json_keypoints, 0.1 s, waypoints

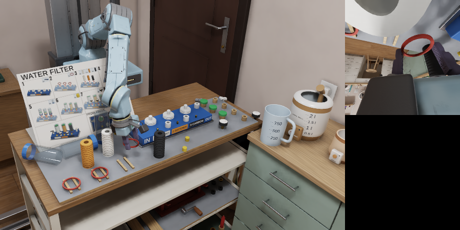R 695 -159 882, 18 12 -98, -56 83 0, 57. Base. Camera 1547 -616 1584, -69 52 -51, 58 81 5
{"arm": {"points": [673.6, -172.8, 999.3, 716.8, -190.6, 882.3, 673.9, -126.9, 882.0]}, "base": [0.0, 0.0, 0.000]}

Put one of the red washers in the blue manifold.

{"arm": {"points": [626.0, -104.6, 1024.5, 667.0, -114.0, 907.2, 623.9, -62.1, 907.4]}, "base": [0.0, 0.5, 0.000]}
